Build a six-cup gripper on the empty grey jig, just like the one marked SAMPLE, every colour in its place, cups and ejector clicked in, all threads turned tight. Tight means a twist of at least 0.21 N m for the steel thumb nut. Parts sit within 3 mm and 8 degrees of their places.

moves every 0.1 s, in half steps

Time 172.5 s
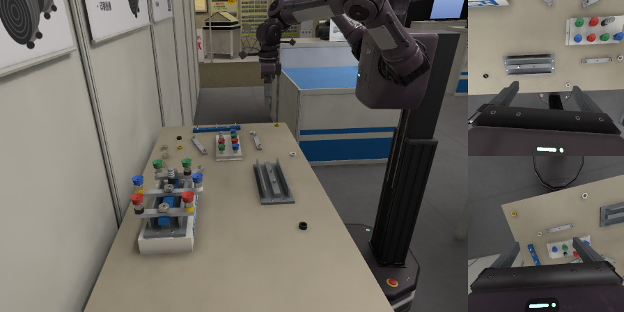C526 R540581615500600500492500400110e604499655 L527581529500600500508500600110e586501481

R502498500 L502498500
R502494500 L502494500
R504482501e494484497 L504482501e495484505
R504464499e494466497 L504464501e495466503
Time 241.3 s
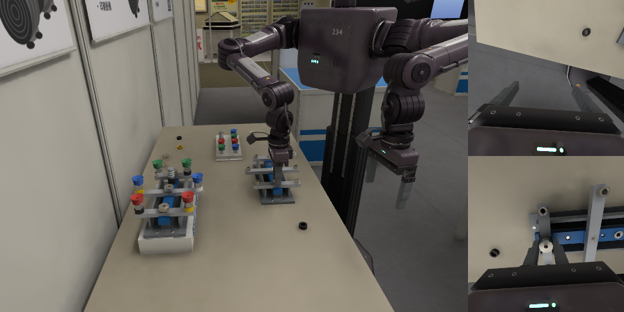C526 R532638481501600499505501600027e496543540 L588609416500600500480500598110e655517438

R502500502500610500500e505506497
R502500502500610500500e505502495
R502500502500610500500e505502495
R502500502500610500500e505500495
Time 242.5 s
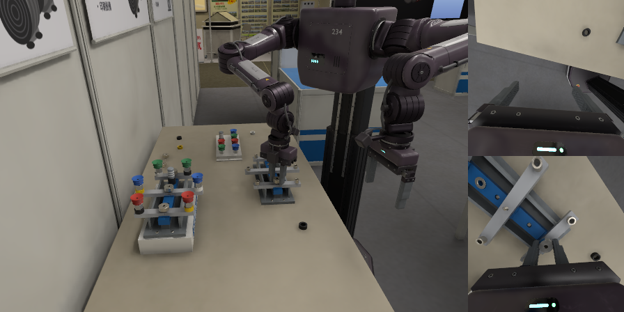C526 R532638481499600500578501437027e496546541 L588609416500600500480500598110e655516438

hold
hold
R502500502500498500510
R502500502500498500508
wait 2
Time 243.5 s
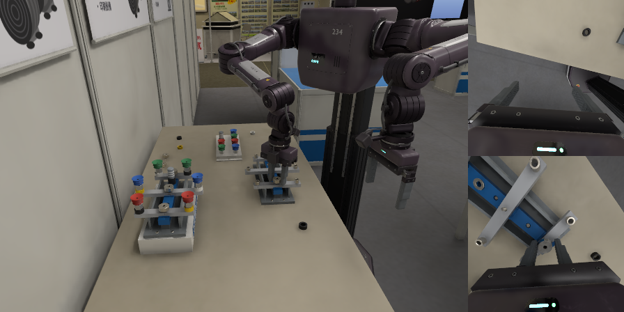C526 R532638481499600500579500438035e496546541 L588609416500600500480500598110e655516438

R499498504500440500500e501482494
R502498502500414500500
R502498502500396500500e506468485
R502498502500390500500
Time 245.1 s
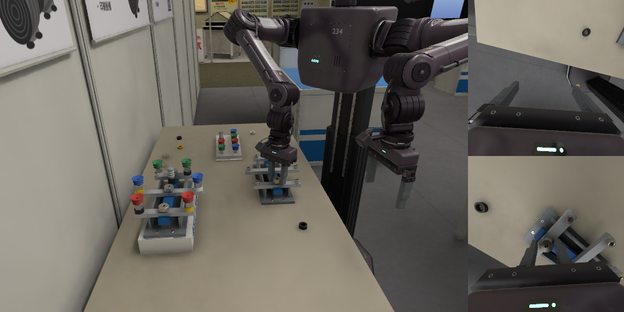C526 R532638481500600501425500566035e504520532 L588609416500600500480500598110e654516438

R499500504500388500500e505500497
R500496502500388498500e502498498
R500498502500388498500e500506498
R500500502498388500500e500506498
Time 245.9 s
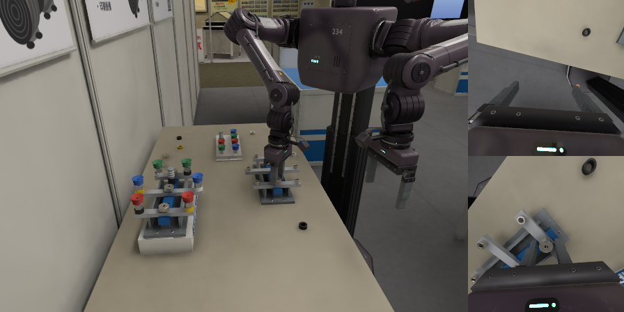C526 R532638481500600500453500412035e505520531 L588609416500600500480500598110e655516438

R499500504500430500500e498510500
R499500504500462500500
hold
R500498502
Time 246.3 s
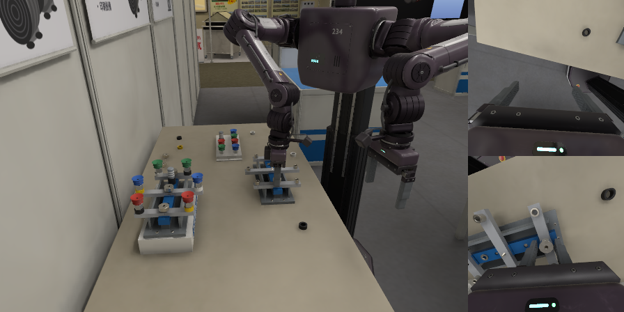C526 R532638481499600500484500401035e504521532 L588609416500600500480500598110e654516438

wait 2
R501498504500500500465
hold
R500498502
hold
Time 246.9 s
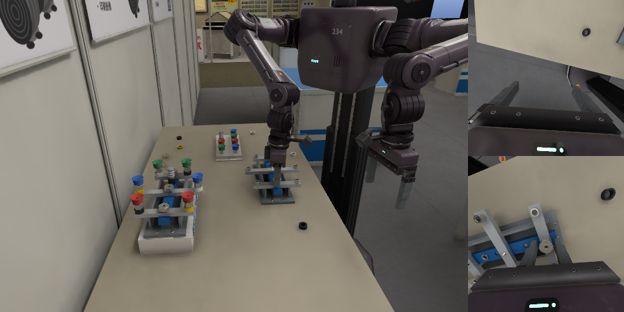C526 R532638481499600501484500401035e504520532 L588609416500600500480500598110e655516438

hold
hold
hold
R500500502500518500500
R500500502500546500500
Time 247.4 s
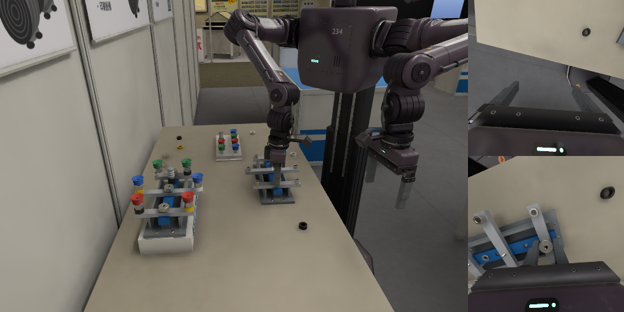C526 R532638481499600501479501402027e504521532 L588609416500600500480500598110e654516438

R500500502498576500500
R500500502500598500500
R502500502500608500500
R502500502498612500500
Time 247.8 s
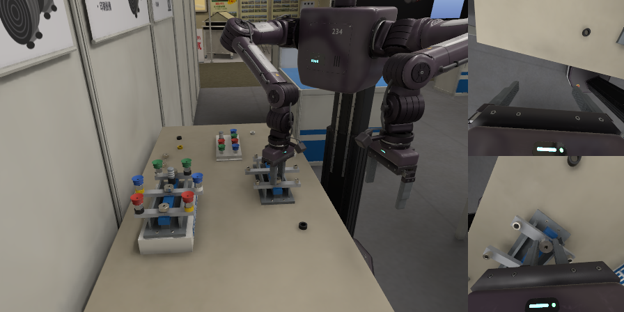C526 R532638481500600501422500438027e500528534 L588609416500600500480500598110e654516438

R502500502500614500500
R502500502500614500500
R502500502500612500500
R502500502500612500500
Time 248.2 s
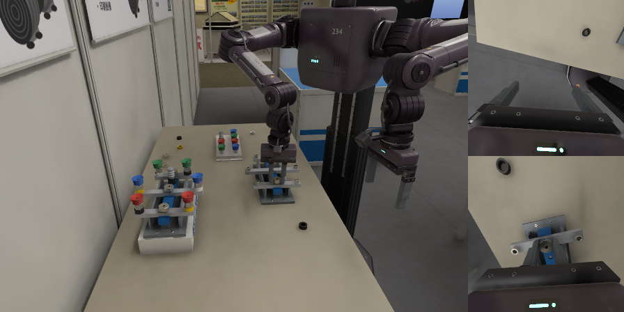C526 R532638481500600501402500520027e497536537 L588609416500600500480500598110e655516438

R502500502500612500500
R502500502500612500500
R502500502500612500500e499520506
R502500502500614500500e502504498
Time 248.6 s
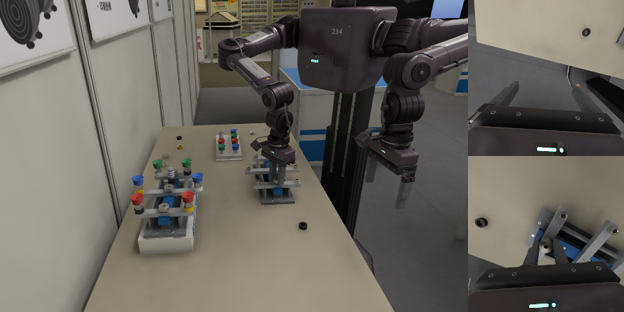C526 R532638481501600500451500587027e496543540 L588609416500600500480500598110e655516438

R502500502500614500500e502504498
R502500502500612500500e502504498
R502500502500612500500e505500493
R502500502500612500500e505504495
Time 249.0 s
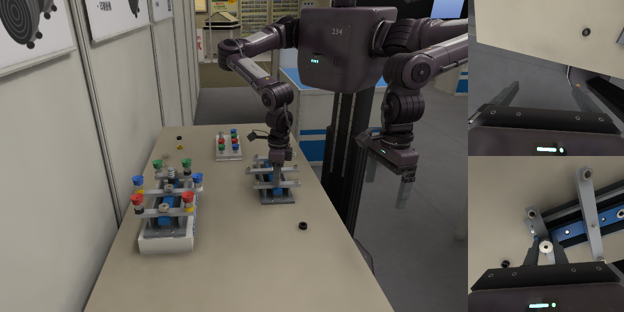C526 R532638481501600499534500594027e496543540 L588609416500600500480500598110e655516438

R502500502500612500500e505502495
R502500502500612500500e505502495
R502500502500612500500e505500495
R502500502500614500500e505500495
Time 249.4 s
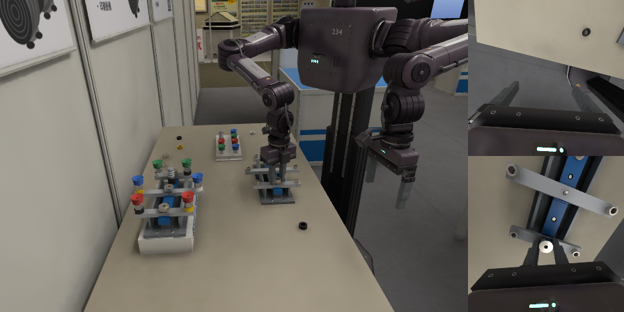C526 R532638481500600499593501536027e496543540 L588609416500600500480500598110e655516438

R502500502500614500500e505502495
R502500502500612500500
R502500502500600500500
R500500502500582498500e504520503
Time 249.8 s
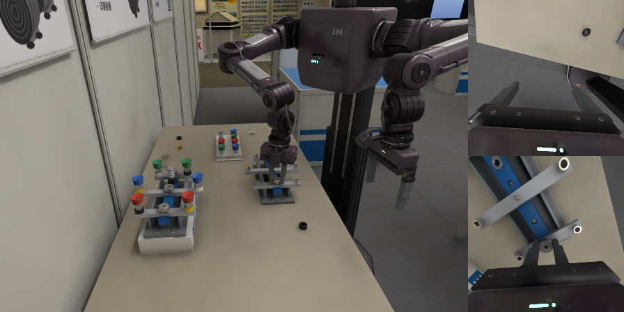C526 R532638481499600500589501455027e496546541 L588609416500600500480500598110e655517438

R500500502500554498500
R500500502500522500500
hold
hold
R500500502500500500510
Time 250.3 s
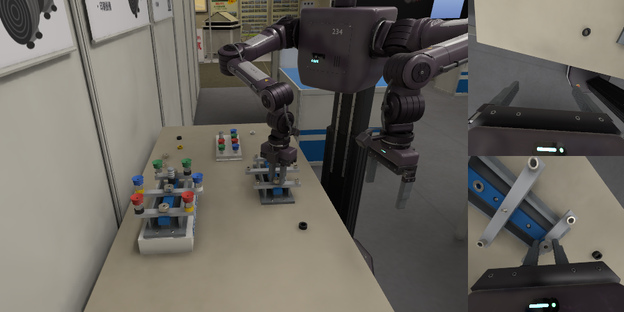C526 R532638481500600500576500435027e496547541 L588609416500600500480500598110e655516438

R500500502500500500508
hold
hold
R502498502500492500500
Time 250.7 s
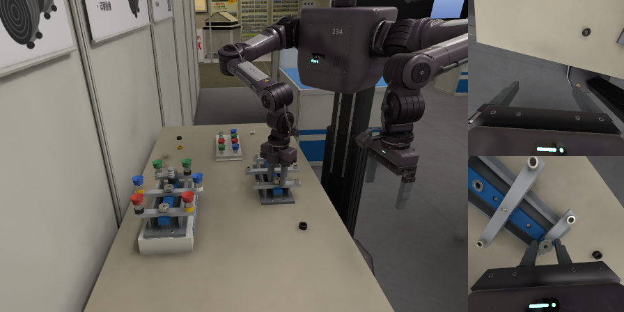C526 R532638481500600500576500435035e497548541 L588609416500600500480500598110e654516438

R501498504500468500500
R501498504498440500500
R501498504498414500500
R500498502500396500500e504468486
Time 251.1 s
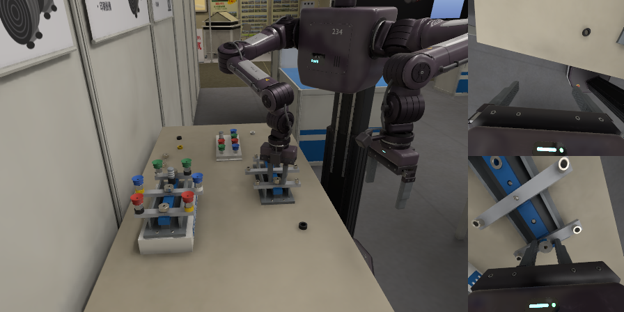C526 R532638481500600499596500473035e496545541 L588609416500600500480500598110e655516438

R500500502500390500500
R500498502500388500500
R499498504500388500500e509466483
R499498504500388500500
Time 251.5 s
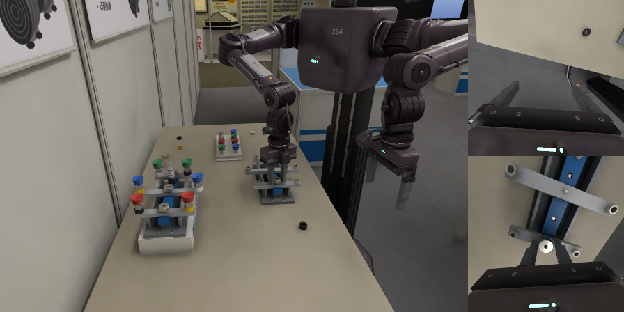C526 R532638481500600500584500554035e497537538 L588609416500600500480500598110e655517438

R501498504500388500500
R502498502500388500500
R500498502500388500500e517464482
R500498502500388498500
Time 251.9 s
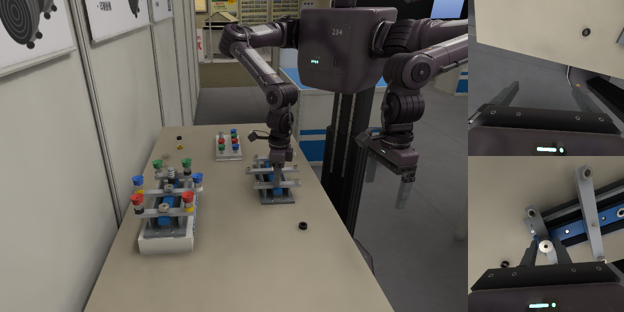C526 R532638481500600500514500599035e499530535 L588609416500600500480500598110e655516438

R500498502498388498500
R501498504498388500500e521464485
R499498504500388500500
R500498502500388500500e518480487
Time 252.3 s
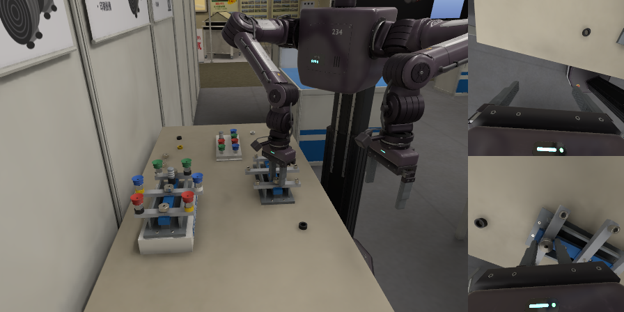C526 R532638481500600501434500575035e504522532 L588609416500600500480500598110e655516438

R500498502498388500500e505498497
R499500504500388500500e502500498
R499498504500388500500e505500497
R500498502500388498500e505498497
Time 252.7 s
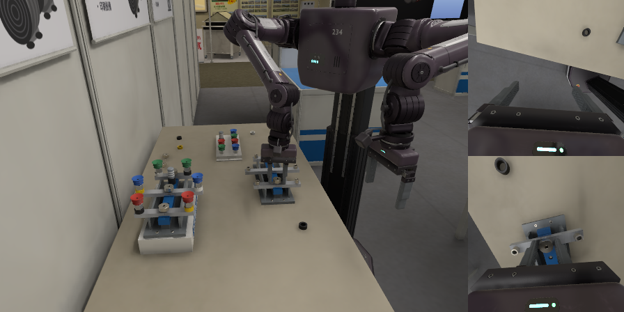C526 R532638481500600501400500499035e504521531 L588609416500600500480500598110e655516438

R502498502500388498500e500506498
R502498502498388500500e500508498
R499500504498388500500e505500497
R499500504500392500500e507498495
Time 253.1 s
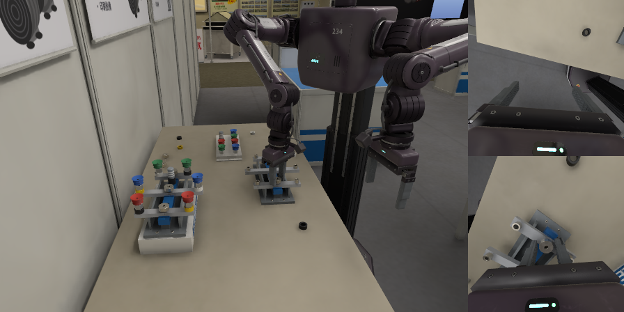C526 R532638481500600501435500424035e505520531 L588609416500600500480500598110e655516438

R500498502500410500500e502502498
R500498502500432500500e500506498
R499498504500462500500
hold
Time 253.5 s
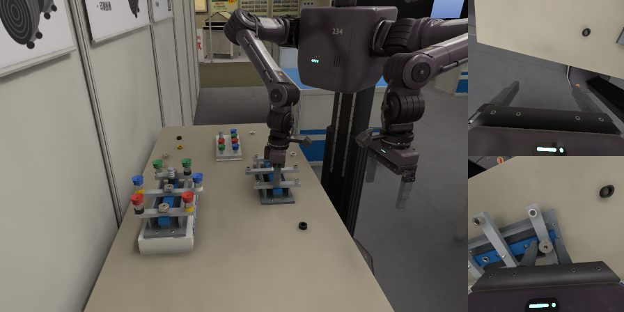C526 R532638481499600500482500402035e505520531 L588609416500600500480500598110e654516438

hold
hold
R502498502500500500465
hold
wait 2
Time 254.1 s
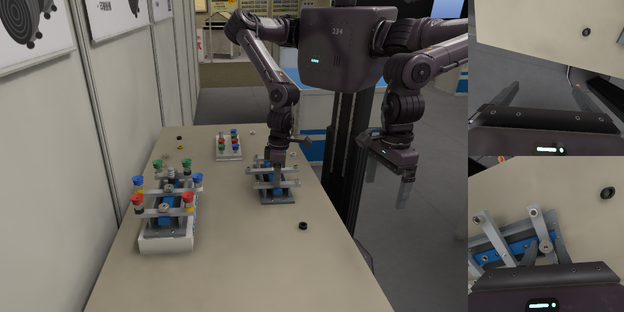C526 R532638481499600501482500402035e505520531 L588609416500600500480500598110e654516438

hold
hold
R500500502500508500500
R500500502500532500500
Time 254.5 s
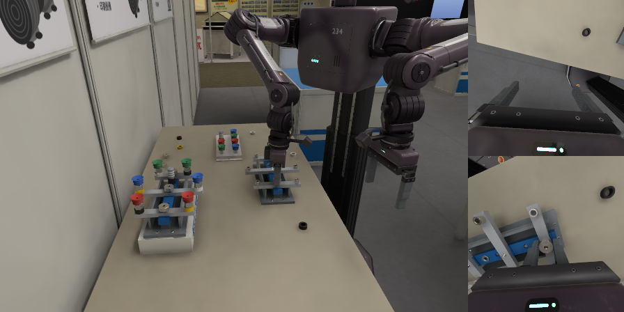C526 R532638481499600501480501402027e505520531 L588609416500600500480500598110e654516438

R500500502500560500500
R500500502500586500500
R500500502500604500500
R501500504500612500500
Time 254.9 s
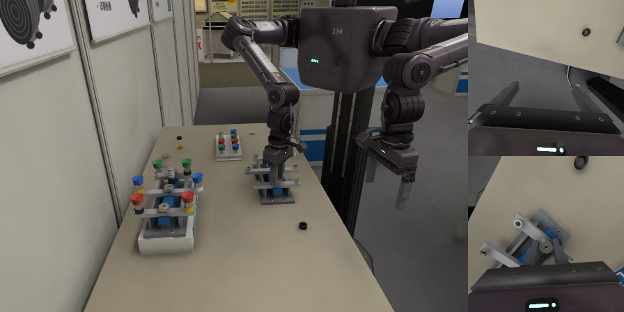C526 R532638481500600501427501431027e501527534 L588609416500600500480500598110e654516438

R501500504500612500500
R501500504500612500500
R502500502500612500500
R502500502500612500500
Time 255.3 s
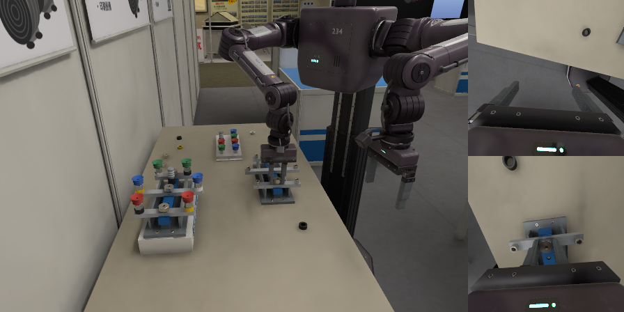C526 R532638481501600501401500510027e498535537 L588609416500600500480500598110e655516438

R502500502500612500500
R502500502500612500500
R502500502500612500500e499528506
R502500502500612500500
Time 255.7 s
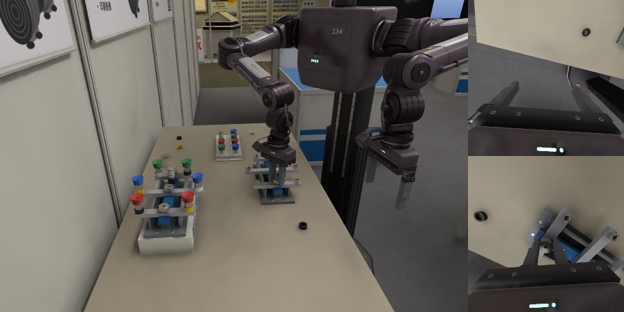C526 R532638481501600500443500582027e496542540 L588609416500600500480500598110e655516438

R502500502500612500500e502510500
R502500502500612500500e505496493
R502500502500612500500e505502495
R502500502500612500500e505498493
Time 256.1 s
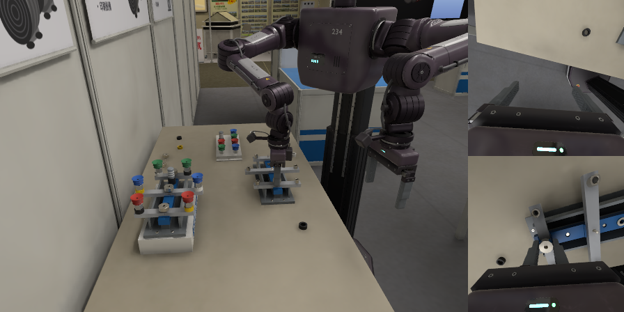C526 R532638481500600499524501597027e496544541 L588609416500600500480500598110e655516438

R502500502500612500500
R502500502500612500500e505504495
R502500502500612500500e505500495
R502500500500612500500e505498495
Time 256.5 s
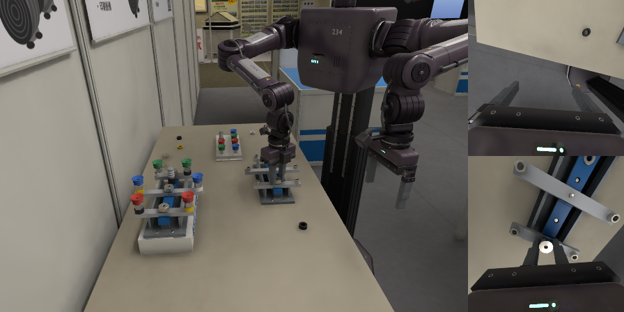C526 R532638481500600499589501545027e496544540 L588609416500600500480500598110e655516438

R502500500500614500500e505500495
R500500500500612500500e505500495
R500500500500608500500
R500500500498592500500
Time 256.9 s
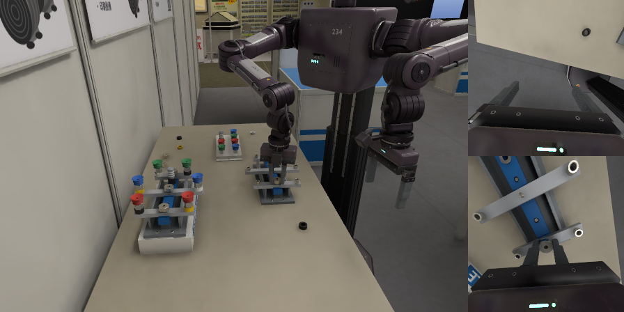C526 R532638481499600500593501463027e497545540 L588609416500600500480500598110e655516438

R500500502498568500500
R500500502500536500500
R500500502500512500500e503498496
hold
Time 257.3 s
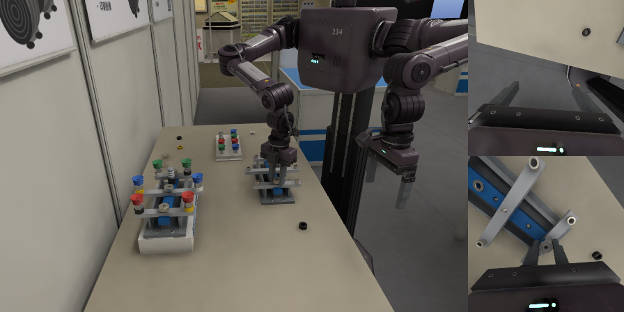C526 R532638481500600500576500435027e496547541 L588609416500600500480500598110e655516438

hold
R500500502500500500510
R500500502500500500508
hold
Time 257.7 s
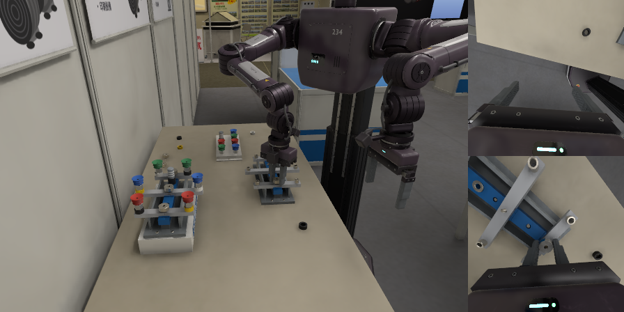C526 R532638481500600500576500435035e496547541 L588609416500600500480500598110e655517438

hold
R502498502500492500500
R501498504498468500500
R501498504498442500500
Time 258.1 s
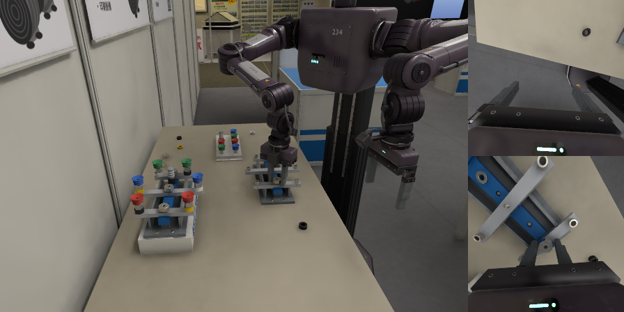C526 R532639481500600500586500449035e496547541 L588609416500600500480500598110e655517438

R500498502500416500500
R500498502500398500500e504470488
R500500502500390500500
R500498502500390500500
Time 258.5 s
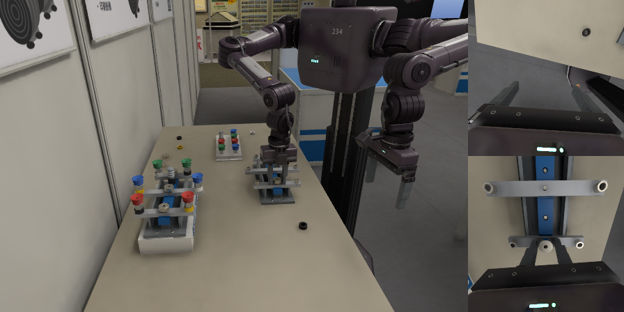C526 R532639481500600500599500513035e497541539 L588609416500600500480500598110e655516438

R501498504500390500500e506466489
R501498504500390500500
R499498504500390500500
R500498502498390500500e511464483
